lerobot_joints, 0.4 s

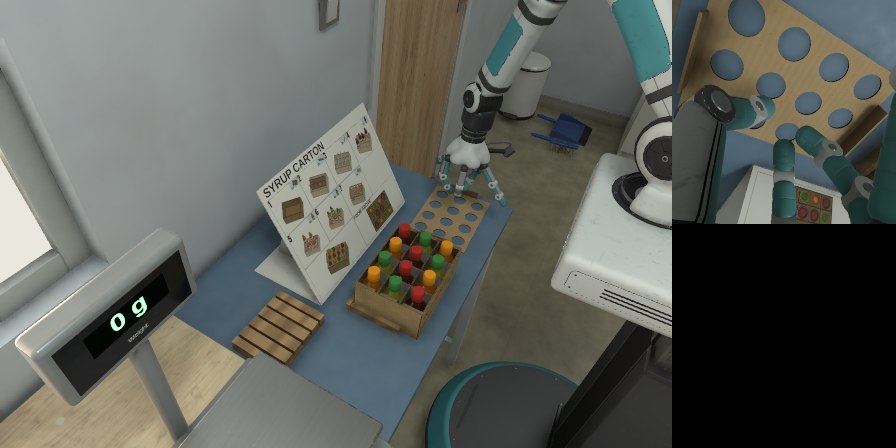R joints 29 40 121 12 22 -107, 435 -187 87, 0 9 -100, 39 92 8, 24, tips 0 -25 147, 112 -36 130, 11 14 147, -10 14 147, -112 -37 130. Torso joints 794. Base. Camera 201 803 870, 38 -62 -69, -85 -53 1
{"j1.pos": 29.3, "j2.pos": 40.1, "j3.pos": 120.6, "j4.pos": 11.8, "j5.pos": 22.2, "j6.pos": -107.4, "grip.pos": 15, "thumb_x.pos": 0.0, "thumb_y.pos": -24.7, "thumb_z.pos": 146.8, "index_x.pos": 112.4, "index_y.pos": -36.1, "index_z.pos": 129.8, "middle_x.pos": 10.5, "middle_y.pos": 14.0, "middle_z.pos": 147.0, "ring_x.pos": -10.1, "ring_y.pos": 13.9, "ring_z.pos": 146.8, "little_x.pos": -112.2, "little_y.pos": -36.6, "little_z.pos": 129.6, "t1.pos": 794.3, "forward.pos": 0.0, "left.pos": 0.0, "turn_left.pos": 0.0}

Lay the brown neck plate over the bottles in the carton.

{"j1.pos": 35.0, "j2.pos": 45.3, "j3.pos": 113.5, "j4.pos": 10.8, "j5.pos": 25.3, "j6.pos": -122.8, "grip.pos": 8, "thumb_x.pos": 0.0, "thumb_y.pos": -18.2, "thumb_z.pos": 146.7, "index_x.pos": 112.4, "index_y.pos": -37.1, "index_z.pos": 128.7, "middle_x.pos": 8.3, "middle_y.pos": 12.3, "middle_z.pos": 146.4, "ring_x.pos": -8.8, "ring_y.pos": 11.3, "ring_z.pos": 146.5, "little_x.pos": -113.2, "little_y.pos": -36.6, "little_z.pos": 128.6, "t1.pos": 794.3, "forward.pos": 0.2, "left.pos": 0.0, "turn_left.pos": 0.0}
